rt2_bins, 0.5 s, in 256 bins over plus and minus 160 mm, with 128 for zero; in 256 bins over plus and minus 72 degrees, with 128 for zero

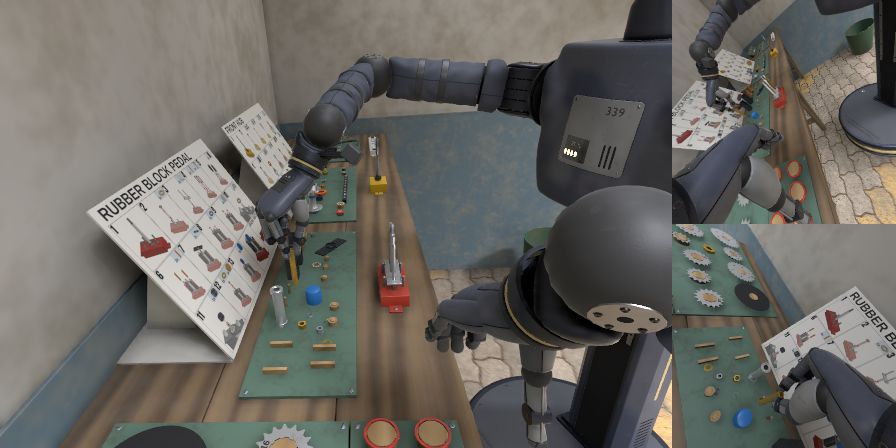R 626 -115 121, 0 0 -100, 95 30 0, 0, tips 15 33 125, 17 53 126, 7 44 66, -10 42 58, -21 41 53. L 496 265 140, 1 0 -100, 11 99 0, 96, tips 15 12 123, 21 -106 124, 4 -106 125, -13 -107 122, -28 -104 102. Base. Camera 708 494 447, -24 -87 -42, -95 30 -7

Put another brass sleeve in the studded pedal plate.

0 56 146 169 128 128 130 255 128 128 128 128 128 128 128 128 128 128 128 128 128 128 128 128 128 128 128 128 128 0 128 128 128 128 128 128 128 128 128 128 128 128 128 128 128 128 128 128
